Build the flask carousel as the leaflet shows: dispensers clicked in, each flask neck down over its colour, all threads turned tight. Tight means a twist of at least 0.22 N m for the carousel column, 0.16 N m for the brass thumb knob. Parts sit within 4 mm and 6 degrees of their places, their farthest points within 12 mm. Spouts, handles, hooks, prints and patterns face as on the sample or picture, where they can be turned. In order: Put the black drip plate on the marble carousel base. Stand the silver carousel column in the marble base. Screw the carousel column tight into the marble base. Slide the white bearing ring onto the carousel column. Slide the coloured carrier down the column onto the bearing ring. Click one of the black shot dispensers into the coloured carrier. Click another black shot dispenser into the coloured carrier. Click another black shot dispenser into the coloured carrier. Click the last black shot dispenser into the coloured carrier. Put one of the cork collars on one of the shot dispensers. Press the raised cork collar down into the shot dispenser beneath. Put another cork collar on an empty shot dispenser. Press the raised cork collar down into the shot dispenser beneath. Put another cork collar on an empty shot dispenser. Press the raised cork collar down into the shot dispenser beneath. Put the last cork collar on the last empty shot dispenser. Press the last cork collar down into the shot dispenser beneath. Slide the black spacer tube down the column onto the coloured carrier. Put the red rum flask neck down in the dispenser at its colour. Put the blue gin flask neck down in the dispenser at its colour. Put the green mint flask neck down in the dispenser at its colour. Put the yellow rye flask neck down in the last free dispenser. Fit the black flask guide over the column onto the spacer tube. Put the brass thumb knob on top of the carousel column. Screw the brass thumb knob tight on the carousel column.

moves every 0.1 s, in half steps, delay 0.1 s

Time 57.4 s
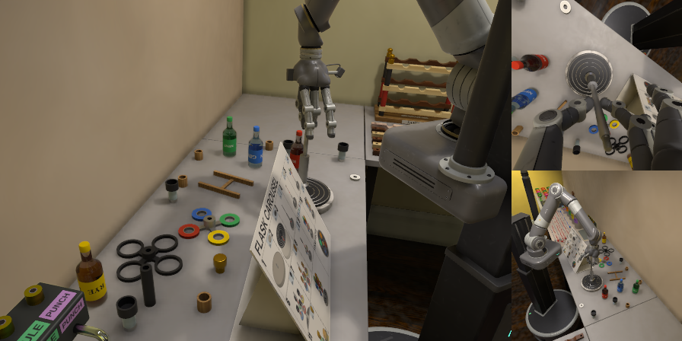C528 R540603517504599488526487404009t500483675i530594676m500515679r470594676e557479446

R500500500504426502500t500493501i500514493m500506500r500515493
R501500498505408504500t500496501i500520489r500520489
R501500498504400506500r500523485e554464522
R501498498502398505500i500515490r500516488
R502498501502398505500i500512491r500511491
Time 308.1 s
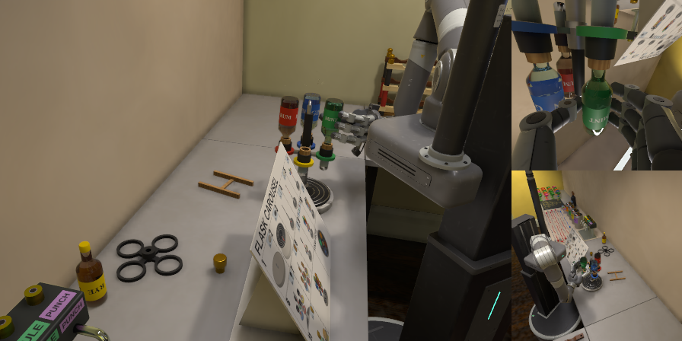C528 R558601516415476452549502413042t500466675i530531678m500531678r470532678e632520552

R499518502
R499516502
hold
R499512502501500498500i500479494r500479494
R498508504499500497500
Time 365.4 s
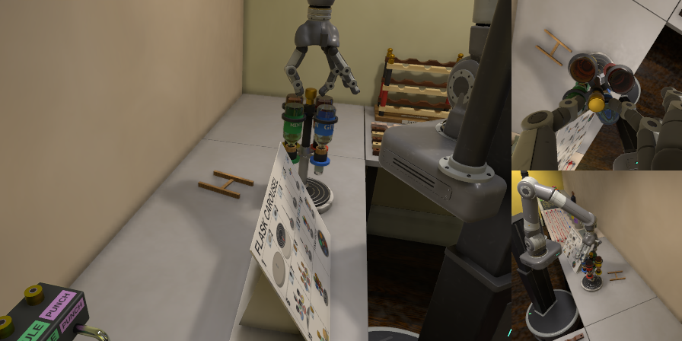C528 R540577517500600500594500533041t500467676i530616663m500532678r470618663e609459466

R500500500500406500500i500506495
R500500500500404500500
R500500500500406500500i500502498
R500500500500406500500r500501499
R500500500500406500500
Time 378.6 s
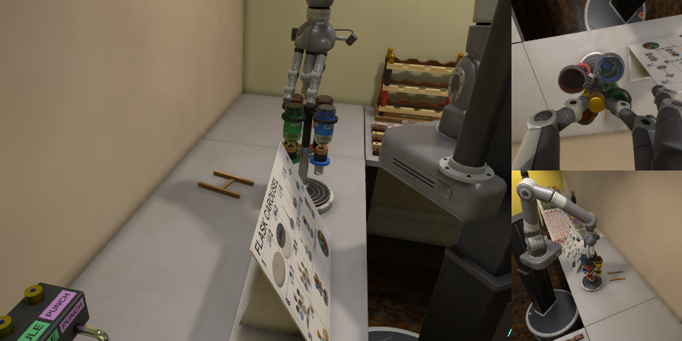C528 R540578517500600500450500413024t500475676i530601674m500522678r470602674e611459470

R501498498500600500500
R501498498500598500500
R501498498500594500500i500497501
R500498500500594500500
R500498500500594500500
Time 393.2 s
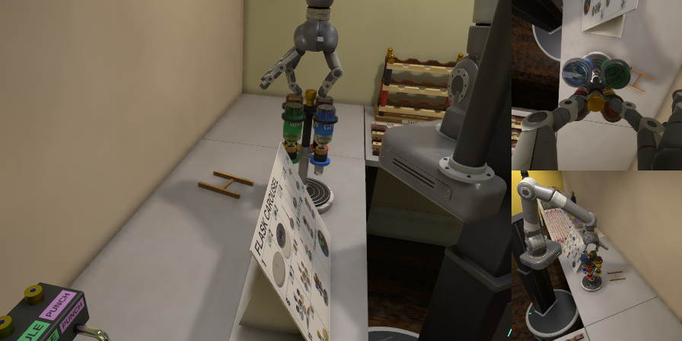C528 R540578517500600500400500491041t500467676i530624657m500532678r470625657e610459469

R501500498500406500500
R501500498500406500500
R500500500500406500500
R500500500501406498500
R502500501501404498500
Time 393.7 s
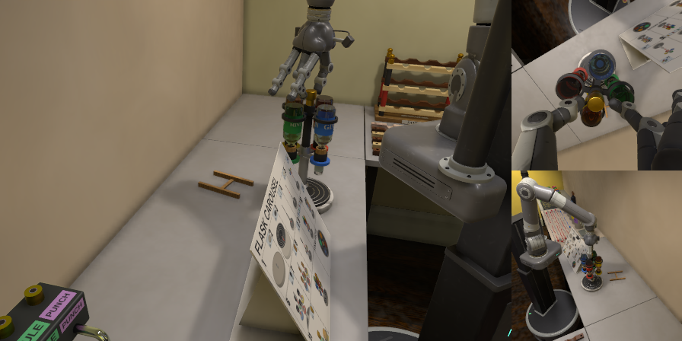C528 R540578517500600500447500415041t500467676i530624657m500532678r470625657e611459470

R500500500500404500500
R500500500500424500500e508502512
R500500500500450500500
R502500501500474500500
hold
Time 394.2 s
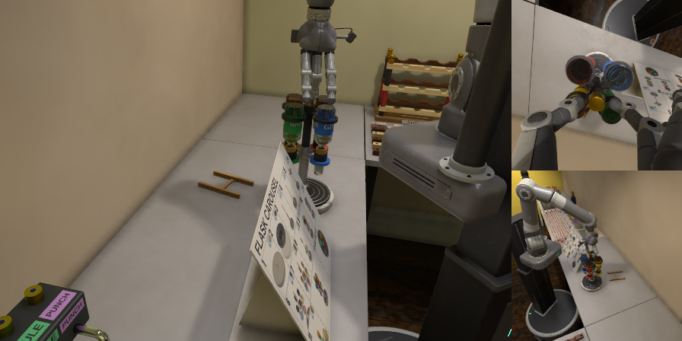C528 R540578517500600500505500400041t500467676i530624657m500532678r470625657e613459472

hold
hold
hold
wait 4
Rt500506500m500494500
Rt500511500m500488500
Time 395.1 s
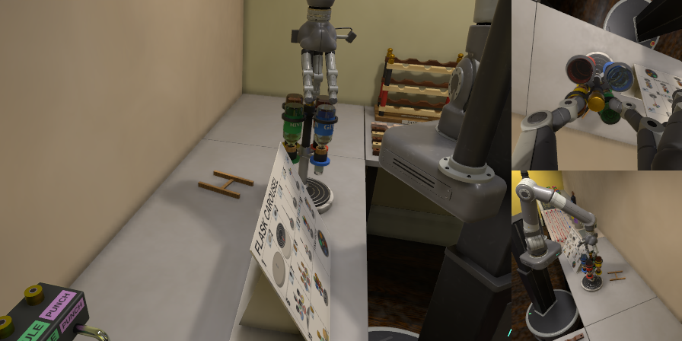C528 R540578517500600500506500400041t500467676i530624657m500532678r470625657e613459471

Rt500512500m500488500
Rt500512500m500488500
Rt500507498i500498502m500489496r500499501
Rt500516492i500494505m500473487r500495504
Rt500526487i500493506m500459477r500492507
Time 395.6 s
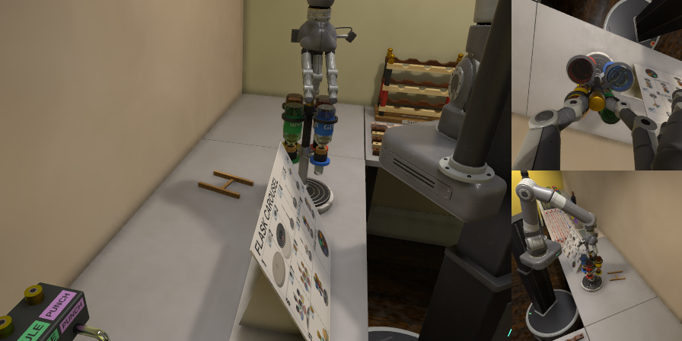C528 R540578517500600500506500400025t500474676i530622659m500523678r470623658e613459471

Rt500527487i500492506r500493506
R500500500500504500500t500529487i500492506m500459478r500492506
R500500500500510500500i500492506r500491506
R500500500500522500500t500528488i500492505r500493505
R501500498500538500500i500492505r500492505
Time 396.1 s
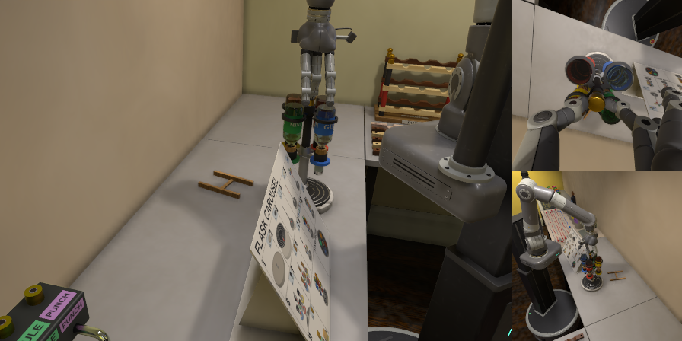C528 R540578517500600500500500400023t500475675i530611667m500522678r470611668e613460472

R499500497500556500500i500492505r500492505
R498500499500578500500i500492505
R498500499500594500500i500492504r500494503
R498500499500600500500
R500500500500598500500i500496502r500496502
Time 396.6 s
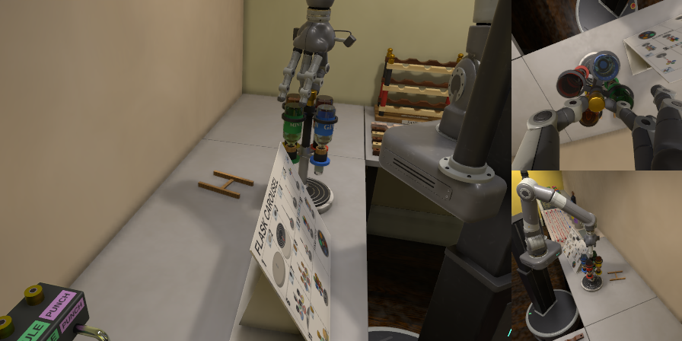C528 R540578517500600500428500430023t500475675i530598675m500522678r470601674e611459470

R500500500500596500500i500497501r500496502
R498500499500596500500
R498500499500594500500
R498500499500594500500
R500500500500594500500r500498500
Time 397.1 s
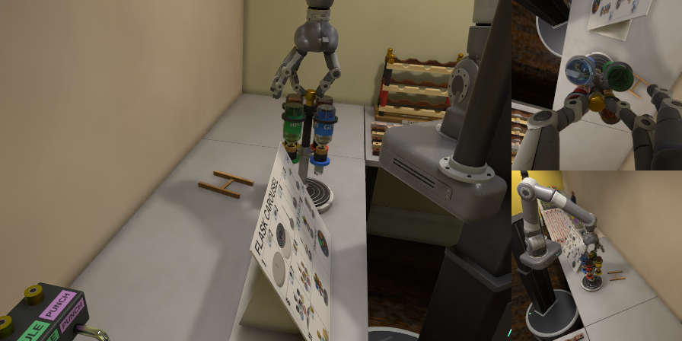C528 R540578517500600500400500506023t500475675i530595676m500522678r470597676e610459469

R500500500500594500500
R498500499500594500500
R500500500500594500500
R500500500502594501500
R500500500500594500500
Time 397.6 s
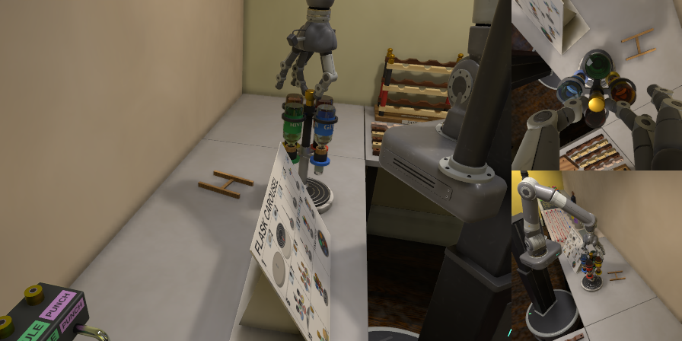C528 R540578517500600500452500588023t500475675i530595676m500522678r470595676e609459467

R500500500500594500500
R500500500500594500500
R500500500500594500500
R500500500500594500500
R500500500500594500500
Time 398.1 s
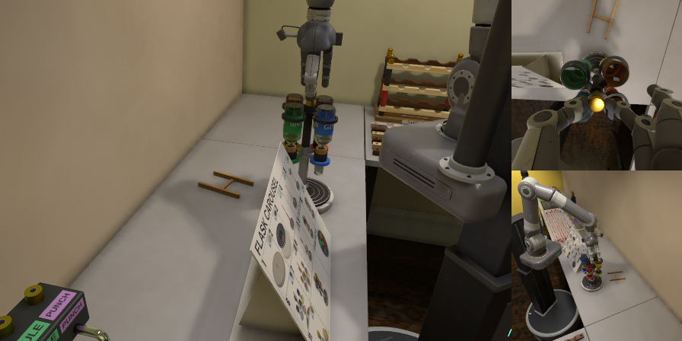C528 R540578517500600500540500592023t500475675i530595676m500522678r470595676e608459467

R500500500500576500500
R500500500500552500500
R500500500500536500500
R500500500500532500500
R500500500500534500500
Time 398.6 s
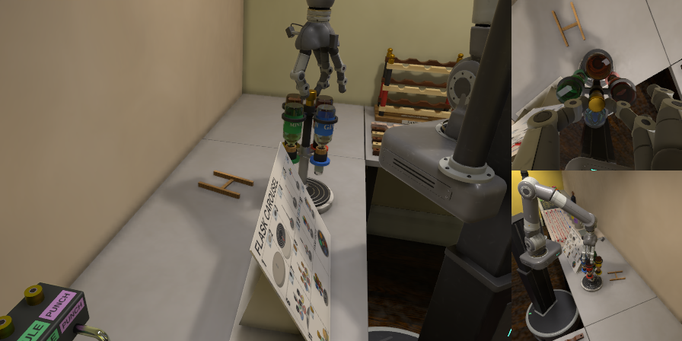C528 R540578517500600500580500560024t500475675i530595676m500522678r470595676e608459466

R500500500500534500500
R500500500500534500500
R500500500500534500500
R500500500500524500500
hold
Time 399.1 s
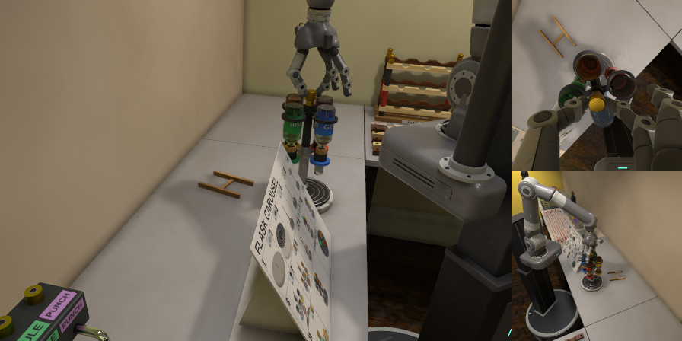C528 R540578517500600500594500534024t500475675i530595676m500522678r470595676e608459466

hold
R500500500500514500500
R500500500500528500500
R500498500500534500500
R499498502500532500500
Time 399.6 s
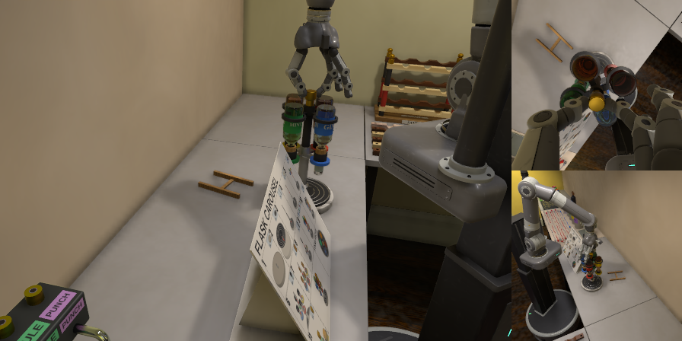C528 R540578517500600500598500522023t500475675i530595676m500522678r470595676e608459466

R500500504500520500500
R500500504
hold
hold
R500500504502516501500
R500500504502528501500
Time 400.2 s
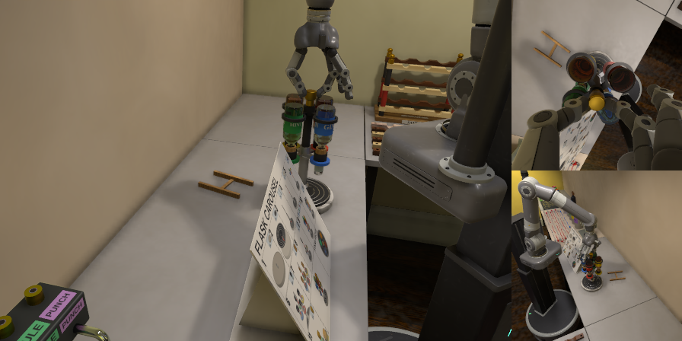C528 R540578517501600500599499511023t500475675i530595676m500522678r470595676e608459466

R501500503499532502500
R499500502499532502500
R501500503500520500500
hold
hold
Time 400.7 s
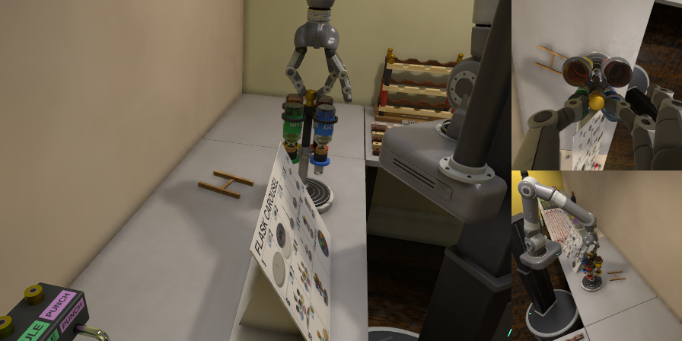C528 R540578516500600500599500488023t500475675i530595676m500522678r470595676e608459465

R499500502500500500500
hold
R501500503
hold
R500500500500500500500
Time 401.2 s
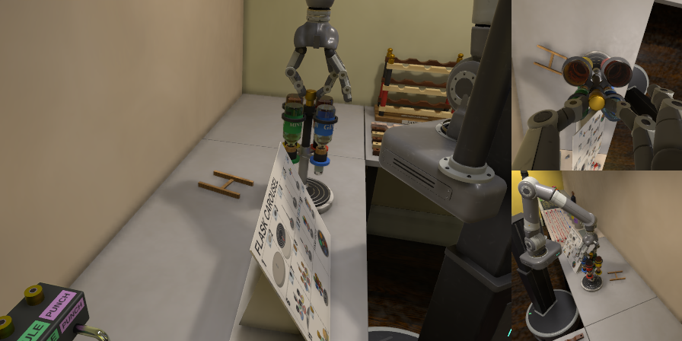C528 R540578516501600500599499489023t500475675i530595676m500522678r470595676e608459466

hold
hold
hold
R501500503500504500500t500520492m500470487
R502500505t500506498m500491497
R502500505501504503500t500499500m500501500
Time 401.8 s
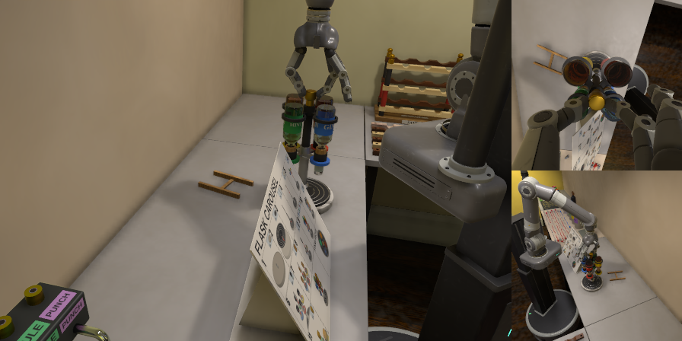C528 R540578516501600500599499489023t500475675i530595676m500522678r470595676e608459466

R502498505t500498500m500502500
R501490503500502500500t500497500m500502500
R499478502t500496500i500502499m500504500r500502499
R500460500500502500500t500487500i500514492m500513500r500514493
R503444499t500480500i500520489m500520500r500517491
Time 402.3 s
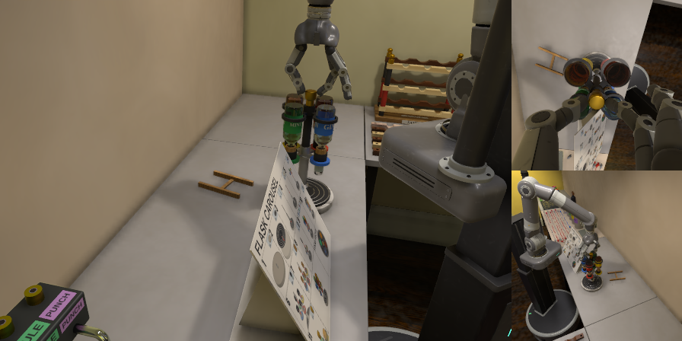C528 R540575517500600500599500487033t500470676i530596675m500527678r470596675e609458463

R500436500t500484500i500518489r500520488
R500440500i500513491r500516488
R500454500i500511492r500511491
R500472500i500508494m500501500r500507494
R500488500i500505496
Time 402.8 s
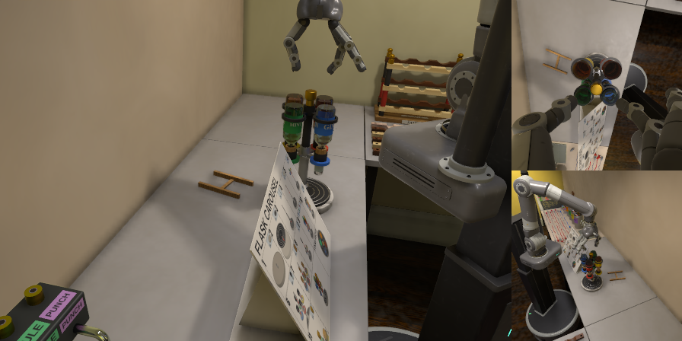C528 R540560517500600500599500486069t500453676i530622659m500545678r470622659e612458457

R500498500
hold
hold
hold
hold
